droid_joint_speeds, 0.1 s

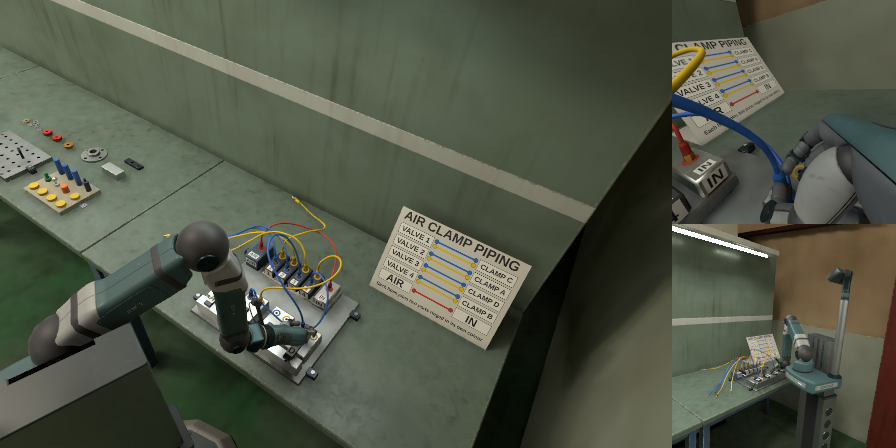R joints 103 53 128 -63 62, -24 -526 73, 39 -68 -62, -85 -53 5, 5, tips 18 31 107, 18 58 108, 7 44 67. Torso joints 700. Base. Camera -568 -117 1156, 54 -48 -70, -60 -80 9

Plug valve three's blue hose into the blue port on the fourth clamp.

[0.00, 0.00, 0.00, 0.00, 0.00, 0.82, 0.010, 0.012, 0.004, 0.000, 0.000, 0.000, 0.000, 0.000, 0.000, 0.000, 0.000, 0.000, 0.00]
